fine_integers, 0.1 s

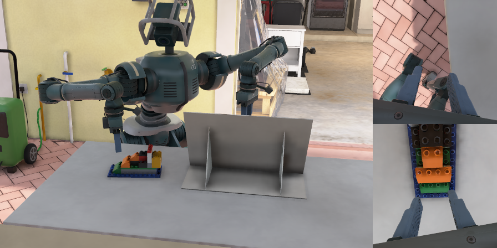R 300 -402 102, 3 5 -100, 90 -43 1, 41. L 388 139 129, -1 -1 -100, 41 -91 0, 40. Base. Camera 1723 -1111 737, -77 55 -33, 58 82 1
29986,-40238,10236,-26361,-16633,-768,4084,38821,13861,12882,30698,6511,-137,3954,0,0,0

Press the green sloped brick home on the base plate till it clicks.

29812,-40517,8235,-27400,-14720,-906,4084,38818,13854,12880,30701,6510,-135,3954,5,-1,2
